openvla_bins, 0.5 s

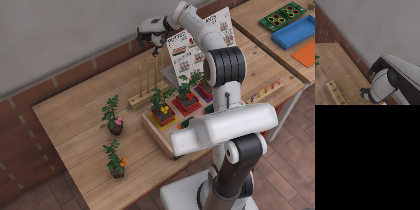R -39 -247 1440, -6 54 84, -83 -49 26, 23, tips 21 35 177, 22 97 178, 9 62 105, -14 57 94, -30 55 85. Base. Camera 2119, 0 -58 -82

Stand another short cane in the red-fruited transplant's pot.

119 139 123 128 128 128 42 128 128 128 128 128 128 128 128 128 128 128 128 128 128 128 128 128 128
